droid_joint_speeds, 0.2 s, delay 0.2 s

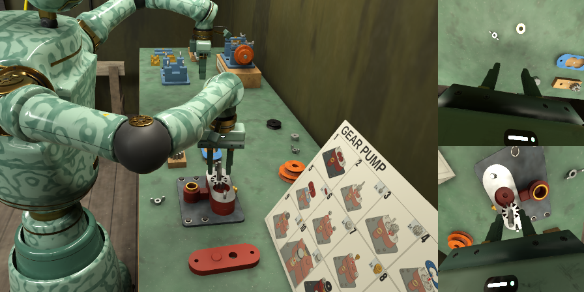R joints 102 36 -91 101 -124 108 -58, 503 -151 81, 0 0 -100, -100 3 0, 34. L joints 139 60 -124 107 140 -103 75, 466 332 162, -1 0 -100, 4 -100 0, 46. Torso joints 271. Base. Camera 438 -941 607, 7 86 -50, 100 -5 4

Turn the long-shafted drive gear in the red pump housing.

[-0.01, 0.00, 0.00, 0.00, 0.00, -0.01, 0.01, 0.69, 0.00, 0.00, 0.00, 0.00, 0.00, 0.00, 0.00, 0.58, 0.000, 0.000, 0.000, 0.00]
